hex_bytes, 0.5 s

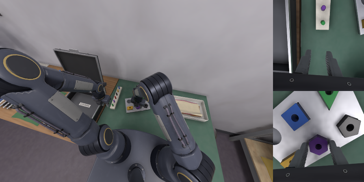R 14 741 362, 0 100 0, 94 0 -35, 45. L -236 630 321, 0 100 0, 97 0 -25, 30. Base. Head 14 54. Camera 1577, 0 81 58, 100 0 0

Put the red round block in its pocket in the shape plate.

803803756800800800818800800800800800800B91800800800800800
